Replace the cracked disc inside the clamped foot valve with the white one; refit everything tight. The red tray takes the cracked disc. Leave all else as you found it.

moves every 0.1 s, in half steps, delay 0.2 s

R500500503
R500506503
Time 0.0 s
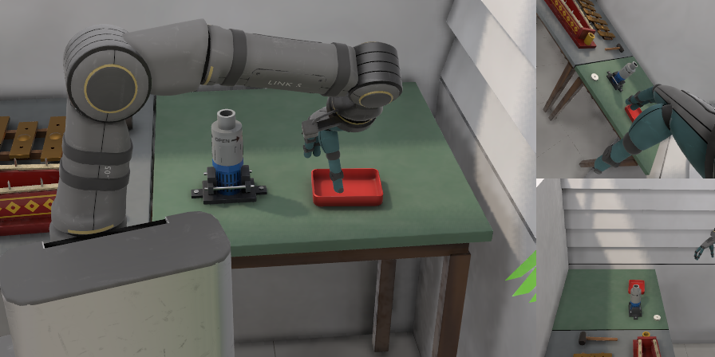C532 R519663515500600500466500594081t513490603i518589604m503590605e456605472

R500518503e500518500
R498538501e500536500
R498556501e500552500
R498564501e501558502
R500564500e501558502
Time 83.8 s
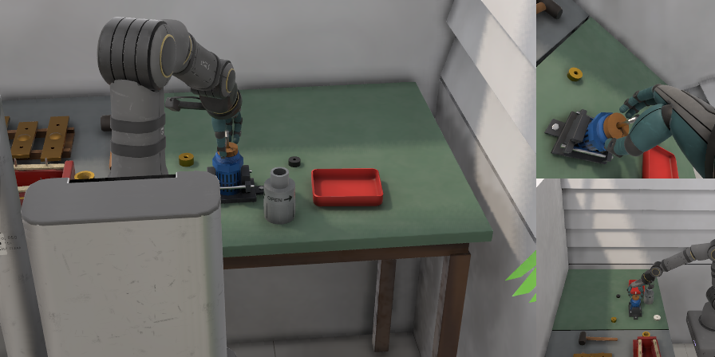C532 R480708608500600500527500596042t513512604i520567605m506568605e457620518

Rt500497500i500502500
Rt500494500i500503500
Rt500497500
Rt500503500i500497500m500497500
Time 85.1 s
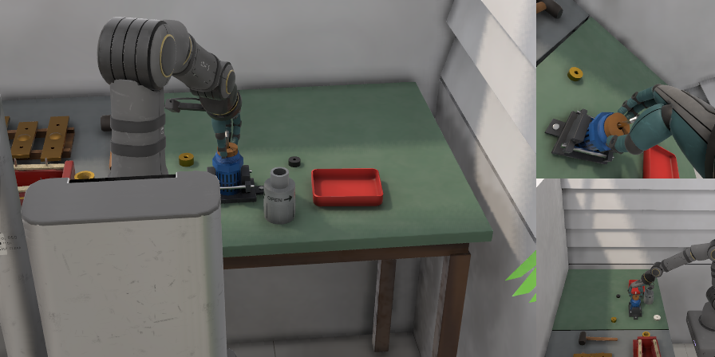C532 R480708608500600500527500596031t513518604i520561605m506561605e457620518

R500452503501508502500t502519496i499490498m499490497
R498428501500516500500t501515496i499491498m500491497
R503412500500522500500t500512497i499492498m500493498
R520400499500528500500
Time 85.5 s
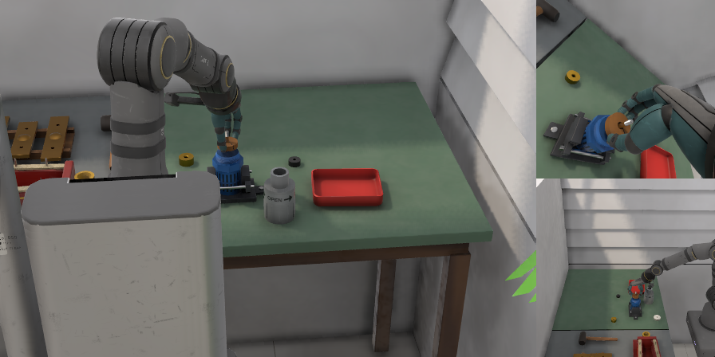C532 R480701608500600500531500595030t513518604i520561605m505560605e458620515

R544402500500530500500i499493499
R584436501500532500500t501514497
R618482501500532500500
R641532500499530498500
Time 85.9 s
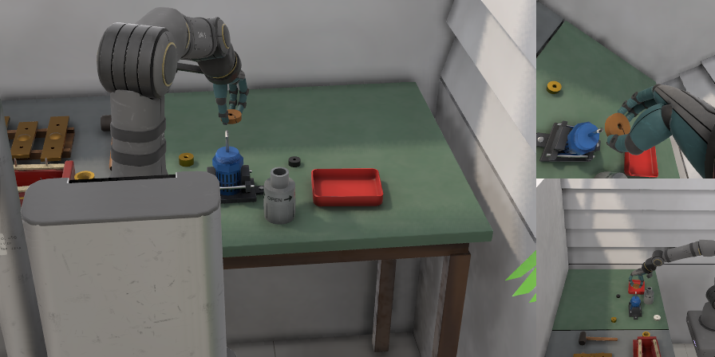C532 R486688608500600500544500590030t513517604i520560605m505560605e459619510

R653568500499530498500
R654594497499530498500t501515497
R651608497502532499500t501517496i499492498m500492498
R645618496502532499500t501518496i499491498e534544610
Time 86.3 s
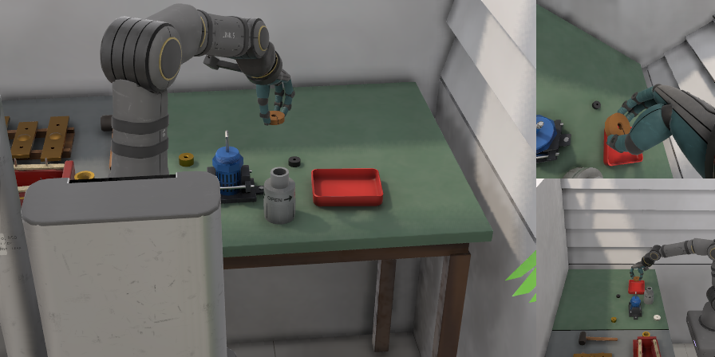C532 R508695608499600499559501581030t513517604i520560605m505560605e459621521

R636620498502530499500t501519495m500491497
R612610498502526499500i499490498
R584590498502520499500
R548558499
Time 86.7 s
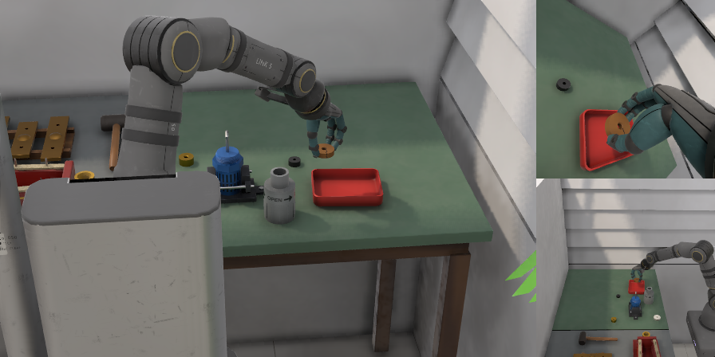C532 R530713607499600500571501570030t513518604i520560605m505560605e466628537

hold
Rt501513497i498494498m500493498
hold
hold
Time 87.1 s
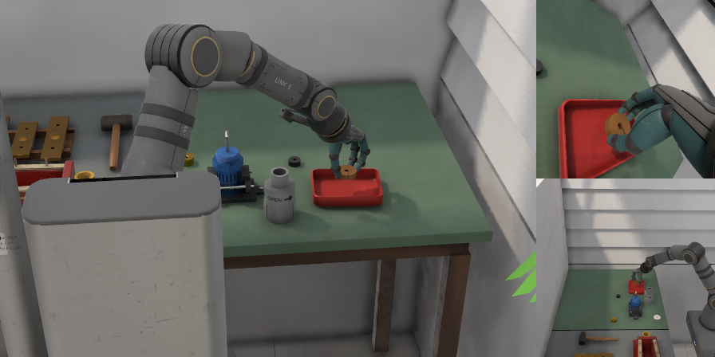C532 R536720607500600500575500567030t513518604i520560605m505560605e470632542

Ri499493499
hold
hold
hold
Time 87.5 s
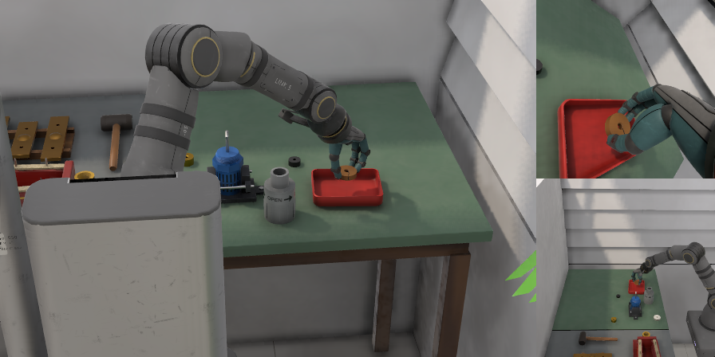C532 R536720607500600500575500567030t513518604i520561605m505560605e470632542

hold
R500522503
R501544504
R501556504
R501552502
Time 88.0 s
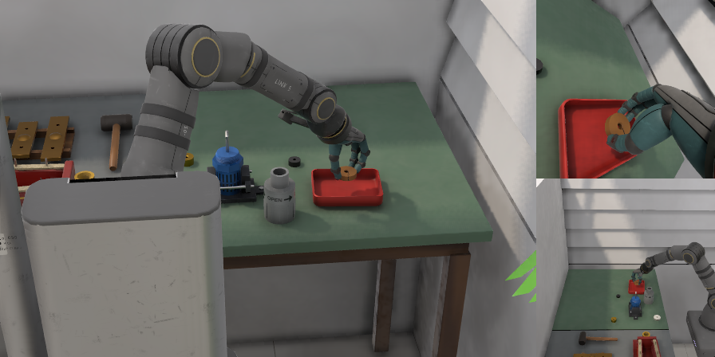C532 R536724608500600500575500567030t513518604i520561605m505560605e470633543

R500534500
hold
R500506500
hold
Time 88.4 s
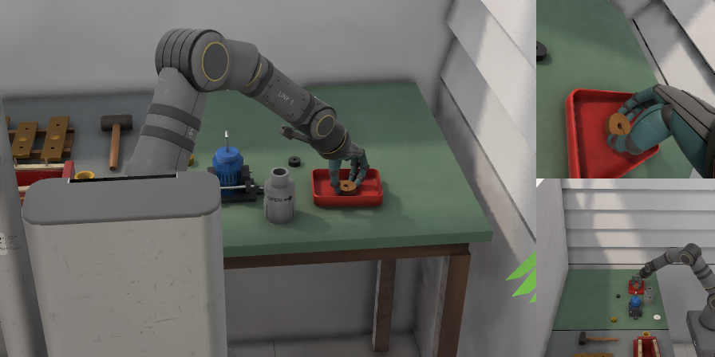C532 R536730608500600500575500567030t513518604i520561605m505560605e473635545

hold
hold
R501498502500498500500t500507499i500496499m500497499
R501498502500496500500t500501500i500499500m500499500
R501498502500494500500t500499500i500501500m500501500
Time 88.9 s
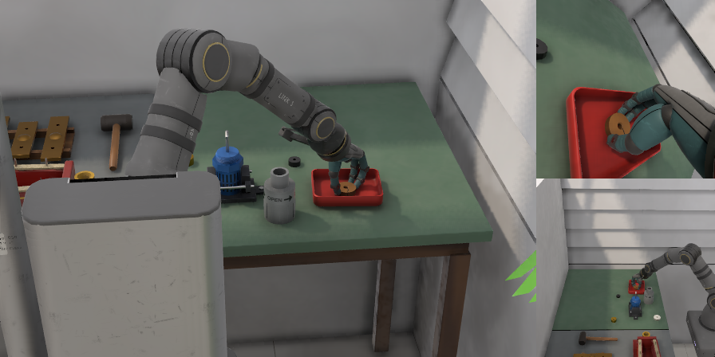C532 R536730608500600500575500567030t513518604i520561605m505560605e473636545

R498496501500492500500t500499500i500502500m500502500
R498476501498484501500t500498500i500503500m500503500
R497450500498472501500t500498500i500503500m500503500
R492410496500452500500t500492500i500508500m500508500
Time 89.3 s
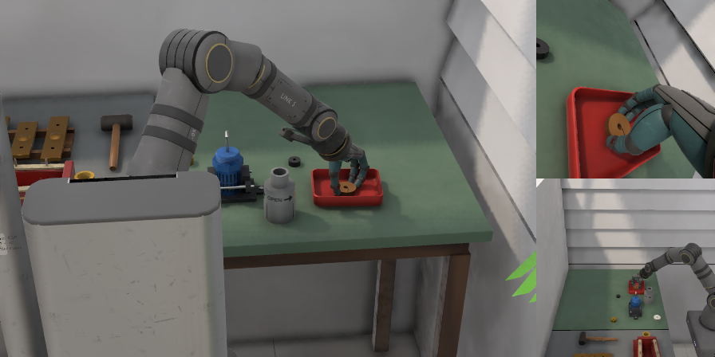C532 R536729608500600500571500570035t513515604i520563605m505562605e475635543

R478380489500434500500t500488500i500512500m500512500
R447366474502420499500t500490500
R410374458500412500500
R375408443500410500500
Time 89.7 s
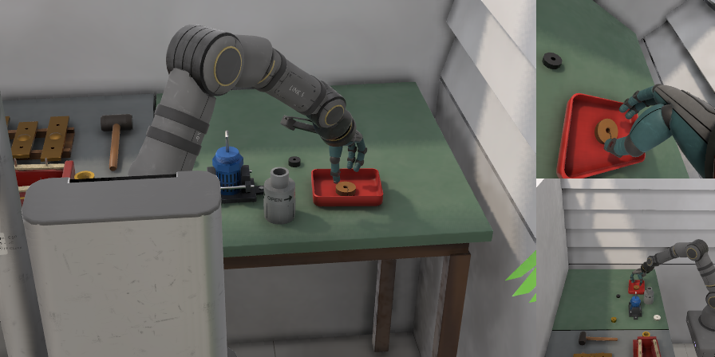C532 R533713606500600500548500588056t513505604i520574606m505573605e478629530

R349446433500408500500
R336486428500408500500
R331516425498408501500
R332538426500408503500
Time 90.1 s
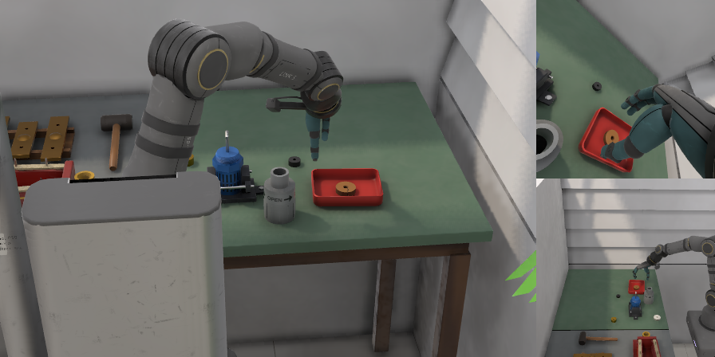C532 R512702597501600500500500600059t513503604i520575605m505575605e469622516

R335554426500408503500
R339568428500410503500
R349576433500412503500
R376574444498426501500
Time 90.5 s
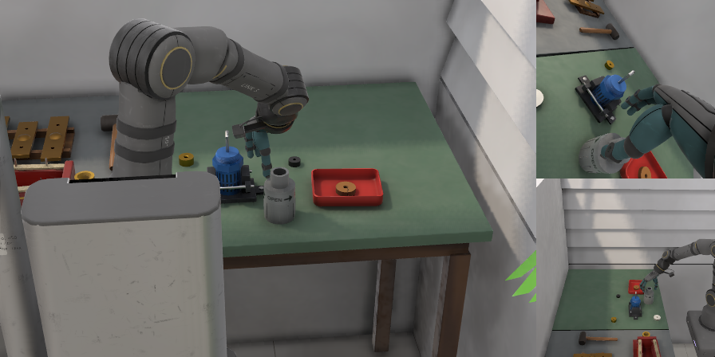C532 R486709585501600500453500588059t513503604i520575605m505575605e460620512

R407566457497442503500
R446546475498466501500
hold
hold
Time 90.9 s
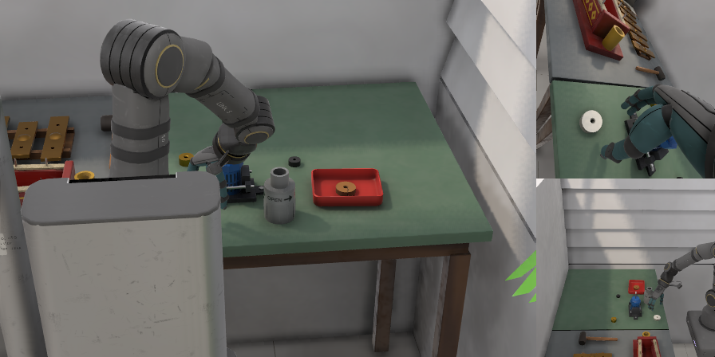C532 R469720578501600500425501566059t513503604i520575605m505575605e461620513

hold
R500500500
hold
R498512501t500506500i500495500m500495500
R497534503498500501500
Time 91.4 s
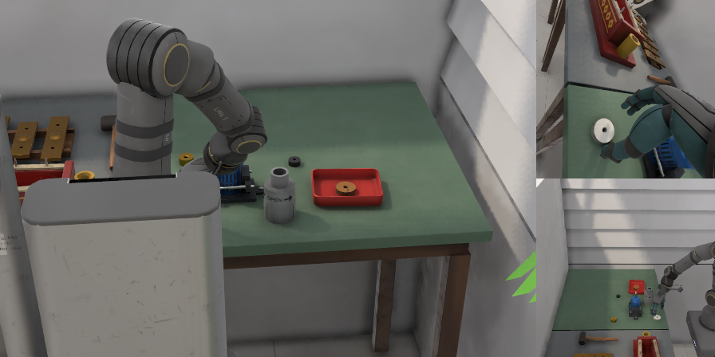C532 R468721577501600500423500564059t513503604i520575605m505575605e462620514

R494552502m500495500
R497558503t500504500i500495500m500496500
R498548501t500505500i500498500
Rt500501500
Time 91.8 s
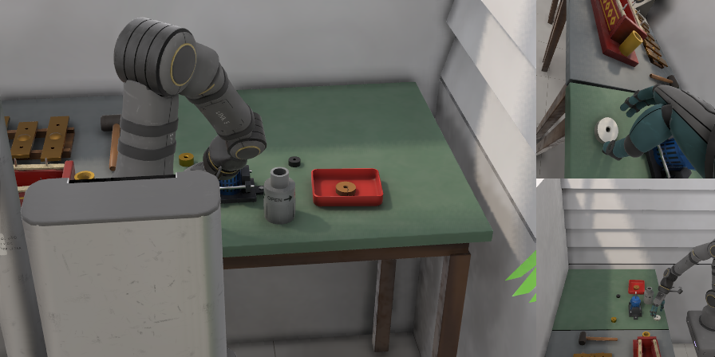C532 R467726577500600500423500564049t513509604i520571605m505570605e467621517

Rt500504500i500498500m500497500
R500504500t500499500i500499500m500499500
Rt500499500i500499500
Rt500499500
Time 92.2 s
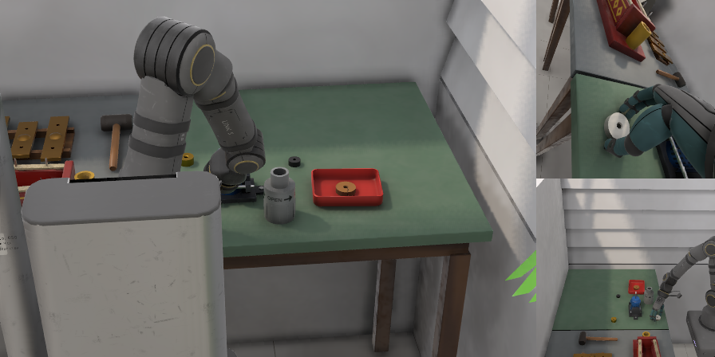C532 R467731577500600500423500564043t513512604i520568605m505567605e469622520

Rt500503500i500497500m500497500
Rt500505500i500495500m500495500
Ri500495500
Rt500504500i500495500m500495500
Rt500504500i500494500m500495500
Rt500504500i500495500m500495500
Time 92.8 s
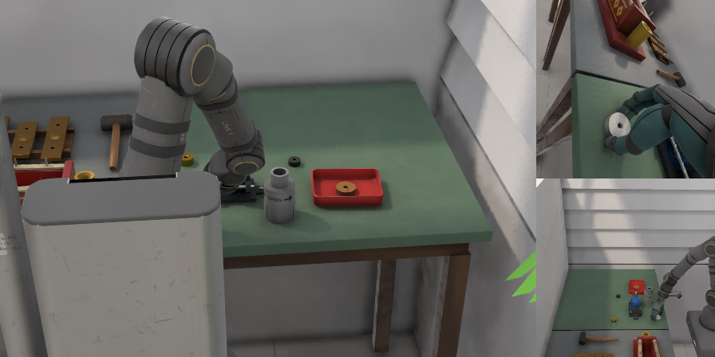C532 R467731577500600500423500564035t513515604i520563605m505562605e469622520

Rt500501500i500499500m500499500
Rt501509498i499497499m500497498
Rt501516496i499494498m500494497
Rt501520495i499491498m500491497
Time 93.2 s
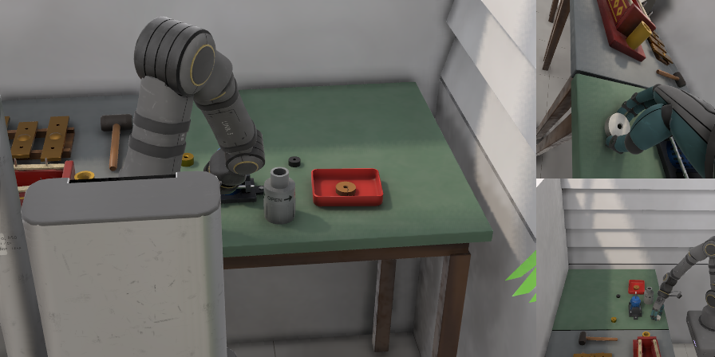C532 R467731577500600500423500564032t513515605i520560606m505560606e469622520

R501496502i499491498
R500480503i499490498m500490497
R501456504
R503420510
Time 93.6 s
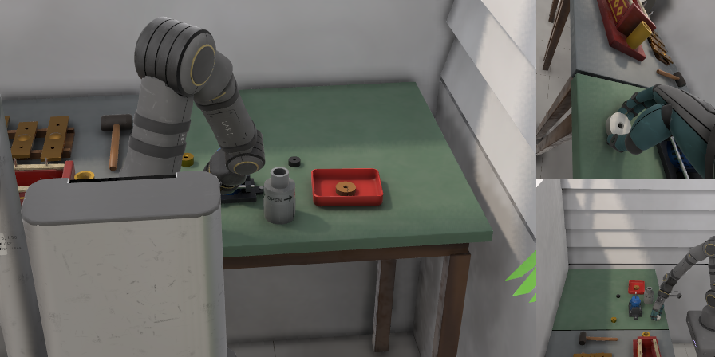C532 R467730577500600500423500564029t513518604i520559605m505560605e469622519

R508388519
R516370538500504500500
R524364558500514500500
R534374578500550500500
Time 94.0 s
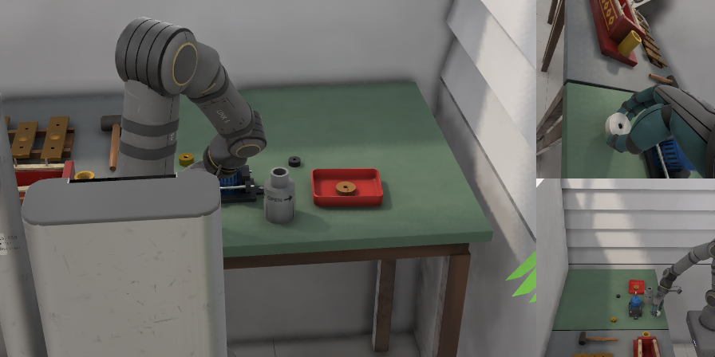C532 R468715580500600500424500565029t513518604i520559605m505560605e460620513

R541388596500590500500
R544414606500618500500
R544436609501628502500
R538464596503622500500
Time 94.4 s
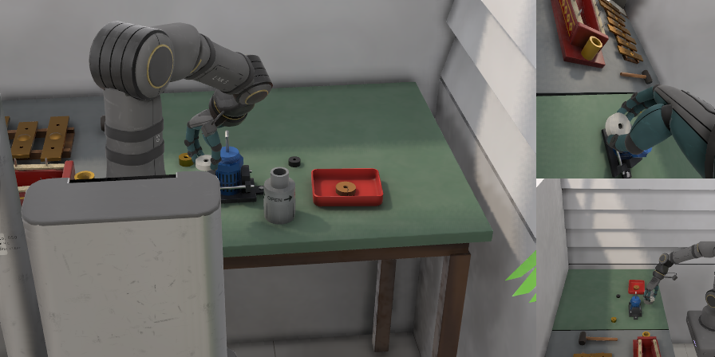C532 R474697593501600499452502588029t513518604i520559605m505560605e455619509

R530488574503610500500
R521502553504592499500
R512506534506560501500
Rt502519495
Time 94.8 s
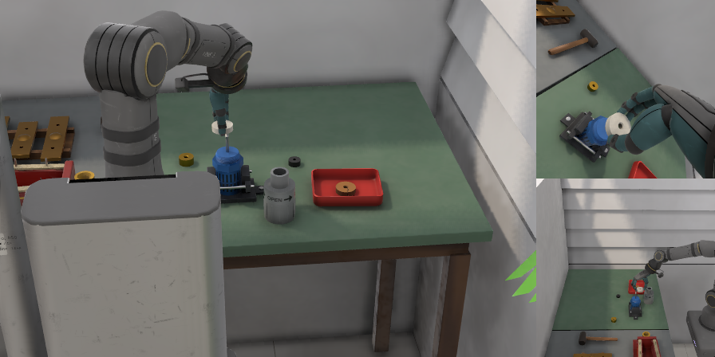C532 R480693606500600498513502599029t513518604i520559605m505560605e455619511

R501502507503512500500
hold
hold
hold
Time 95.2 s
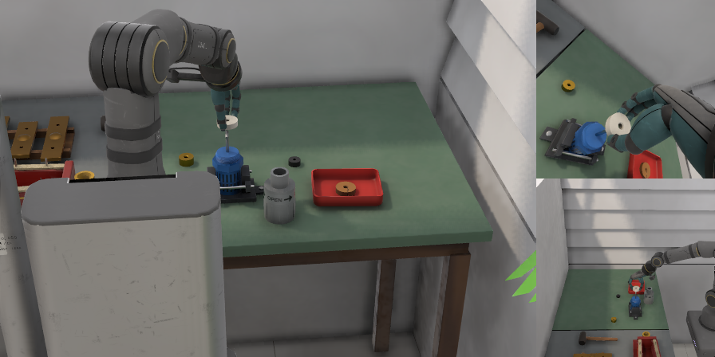C532 R480694608500600500526500596029t513518604i520559605m505560605e456619512

R498510501
R498520501
R497530500
R498534501
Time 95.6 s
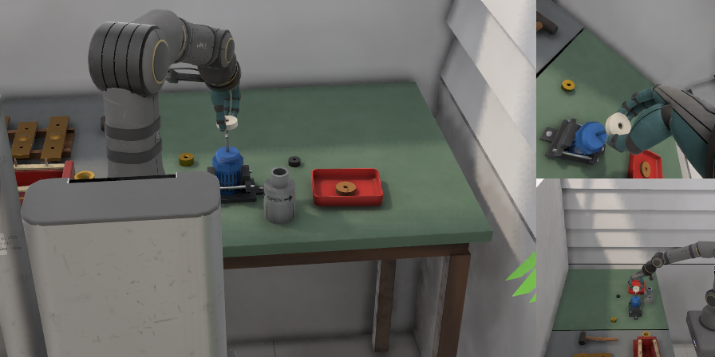C532 R480695608500600500526500596029t513518604i520559605m505560605e456619512

R500546500
R501556502
R501556502
R501548502
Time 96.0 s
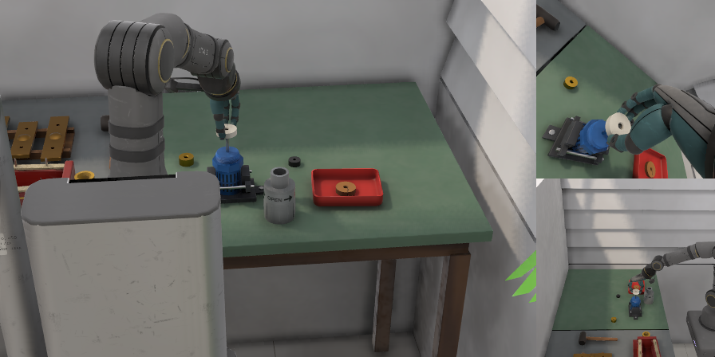C532 R480702608500600500527500596029t513518604i520559605m505560605e459620514

R500530500
R500516500
hold
hold
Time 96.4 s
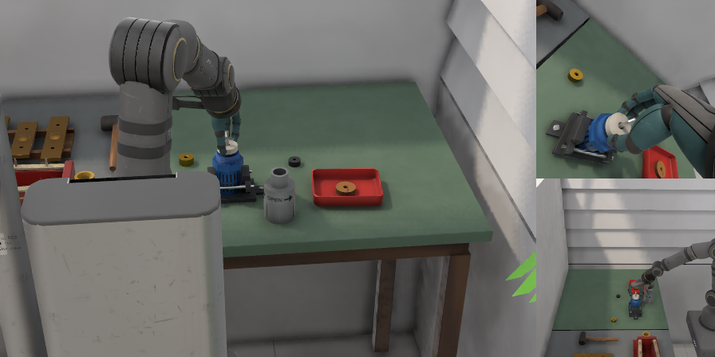C532 R480708608500600500526500596029t513518604i520559605m505560605e461620517

hold
R500500500500498500500t502514497i499493498m500493498
R500500500500496500500t501505499i500498499m500498499
R501500502500494500500t500499500i500501500m500501500
R501494502500494500500i500501500m500501500
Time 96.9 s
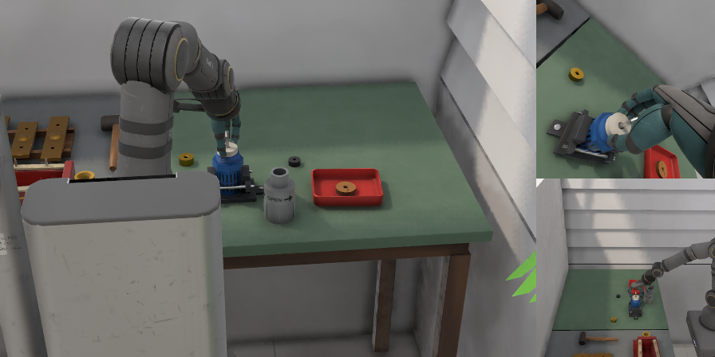C532 R480708608500600500526500597030t513517604i521560605m505560605e462620517

R501476502500494500500t500498500i500502500m500502500
R501452502500492500500t500498500i500502500m500502500
R498432501500490500500t500495500i500506500m500506500
R497426505500486500500t500492500i500510500m500509500
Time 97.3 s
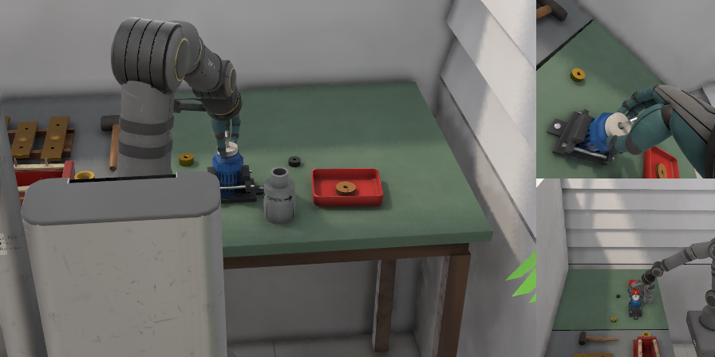C532 R480705608500600500522500597035t513515604i521562605m505563605e461620516

R481452524500486500500
R464488548500484500500i499505500
R442536577500484500500
R425572601501484502500
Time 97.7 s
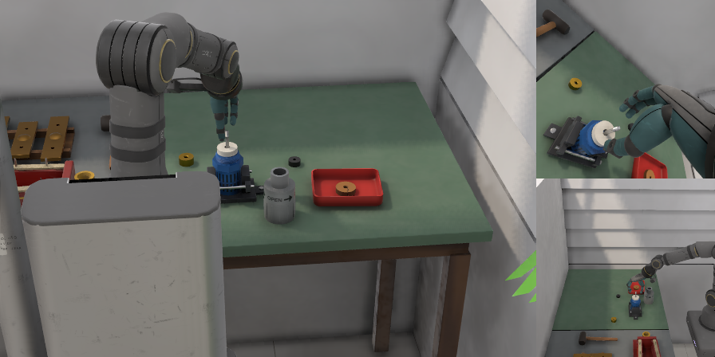C532 R478697611500600500515500599051t513508604i521571605m505571605e459620514

R413598614501484502500e562550625
R410610614501484502500e534562635
R423604595502486499500e512562620
R441586573502490499500
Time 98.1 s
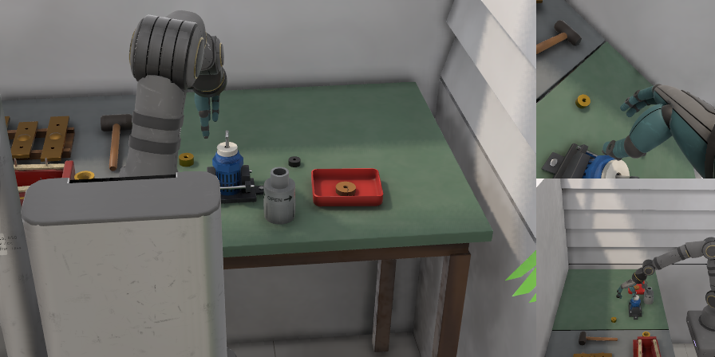C532 R466709627499600499506501600051t513507604i520571605m505571605e469626531

R465556542502494499500
hold
hold
hold
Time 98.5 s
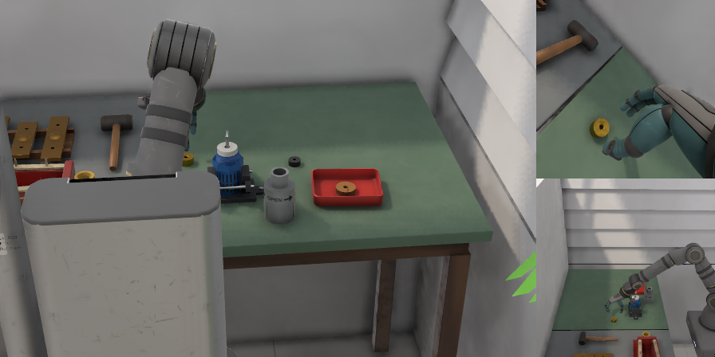C532 R458720636500600500502500600051t513507604i520571605m505571605e469633543

hold
R498522501t500504500i500497500m500497500
R497544500t500506500i500495500m500495500
R497558500t500506500i500495500
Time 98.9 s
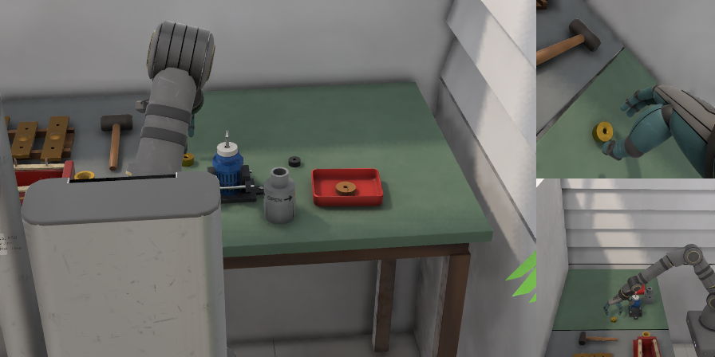C532 R458721636500600500502500600051t513508604i520571605m505571605e468633544

R500556500t500505500i500495500m500495500
R500538500t500501500i500499500m500499500
Rt500505500i500497500m500497500
Rt500501500
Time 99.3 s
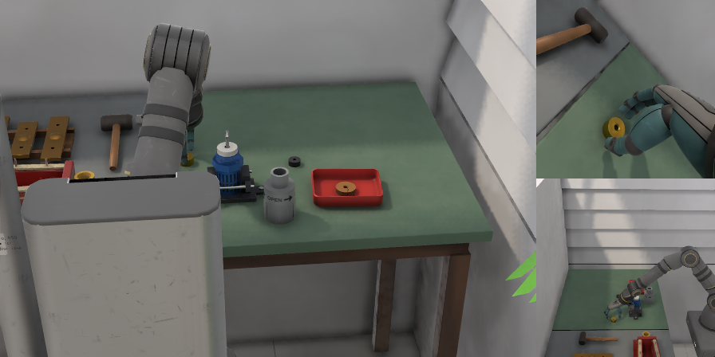C532 R458730636500600500502500600039t513514604i520565605m505565605e467636548

R502502499t500504500
Rt500511498i500494499m500494499
Rt500502500i500498500m500499500
Rt500502500i500496500m500496500
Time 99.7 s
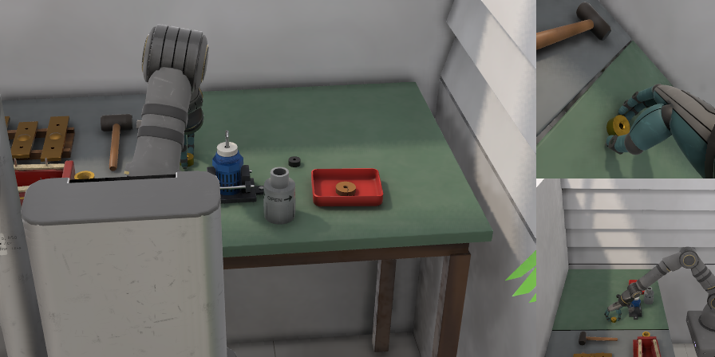C532 R458731636500600500502500600028t513521604i520561605m505561605e466636548

Rt500496501i500496501m500496501
Ri500496500
Ri500495500m500495500
Ri500494500m500494500
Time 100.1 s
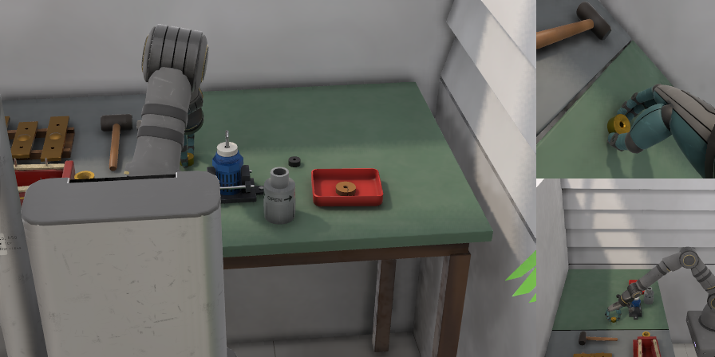C532 R458730636500600500502500600027t513519604i520558606m505558606e466636548

Rm500494500
Ri500494500m500500499
Rt500507499i500498499m500498499
Rt501515497i499496498m500496498
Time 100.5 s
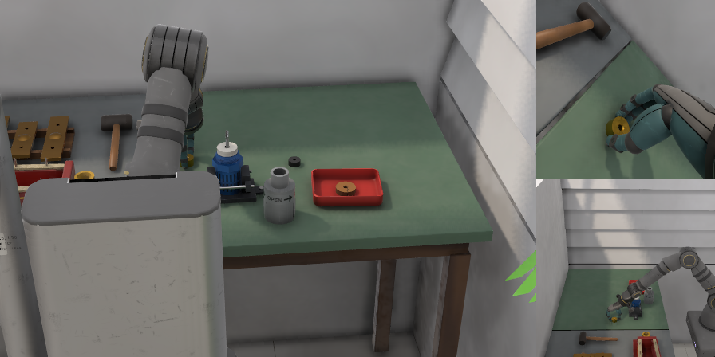C532 R458730636500600500502500600025t513516605i520552606m505554605e466636548

Rt501519495i499495497m500493497
R501488502t501514497i499495498
R501468502500504500500i499493498
R505434496500508500500t501513497m500492497
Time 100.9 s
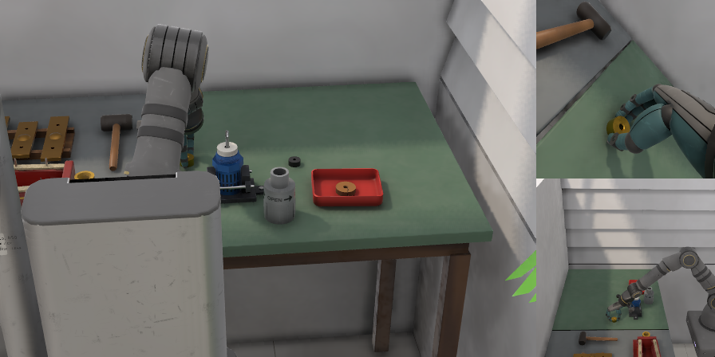C532 R458730636500600500502500600021t513520604i520553605m505554605e466636548

R511398488500512500500t501514497
R524372472500516500500t501515496i499493498
R537362454500518500500t501517496i499492498m499491497
R553368435500518500500t501518495i498491497m499490496
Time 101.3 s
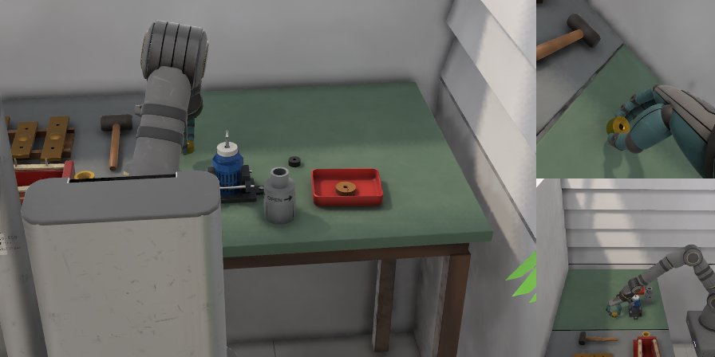C532 R460715634500600500509500600021t513519604i520553605m506554605e467631541

R564380418500518500500
R577402405498518501500
R584424394498518501500
R580456402498516501500
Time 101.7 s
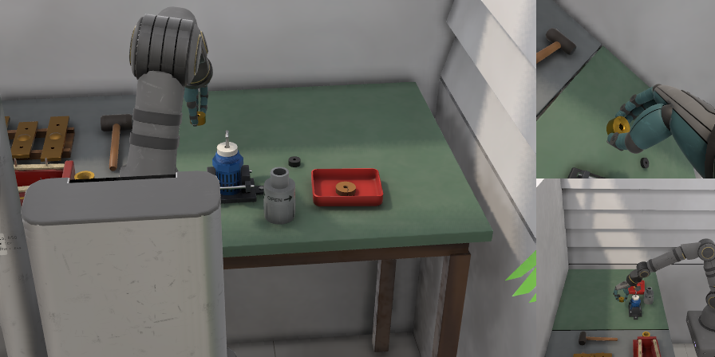C532 R470696621500600501519499598021t513519604i520552605m505554605e464622524

R564484421499514498500
R543502449499510498500
R524508472
hold
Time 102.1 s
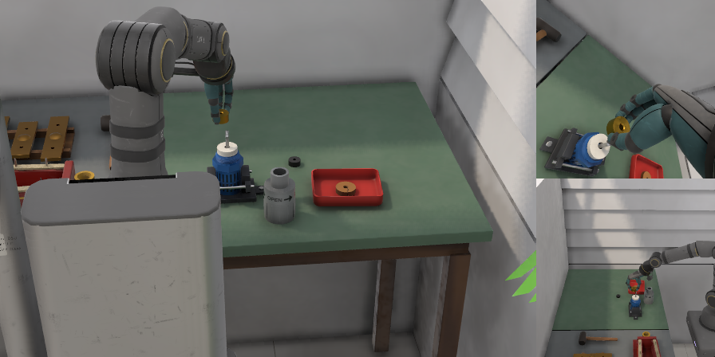C532 R479693610500600501525499597021t513519604i520552605m505554605e456620512

hold
hold
hold
hold
R500510503
